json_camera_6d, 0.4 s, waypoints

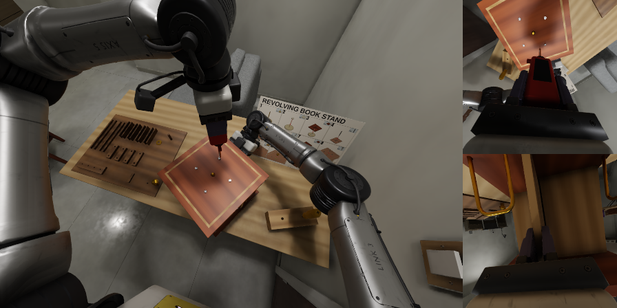R 1 18 639, -58 77 25, 70 64 -33, 12. L -34 -71 335, 0 46 89, -22 -87 44, 42. Base. Head 17 63. Camera 767, 0 -45 -89
{"right": {"position": [0.001, 0.018, 0.639], "rotation": [0.413, 0.012, 0.911, 0.700, 0.636, -0.326], "gripper": 0.012}, "left": {"position": [-0.034, -0.071, 0.335], "rotation": [-0.976, 0.196, -0.098, -0.219, -0.868, 0.445], "gripper": 0.042}, "base": [0.000, 0.000, 0.000], "head": [0.302, 1.101]}

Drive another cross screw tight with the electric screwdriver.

{"right": {"position": [0.001, 0.018, 0.639], "rotation": [0.408, 0.010, 0.913, 0.701, 0.638, -0.320], "gripper": 0.009}, "left": {"position": [-0.039, -0.070, 0.373], "rotation": [-0.975, 0.197, -0.100, -0.221, -0.869, 0.442], "gripper": 0.032}, "base": [0.000, 0.000, 0.000], "head": [0.303, 1.101]}
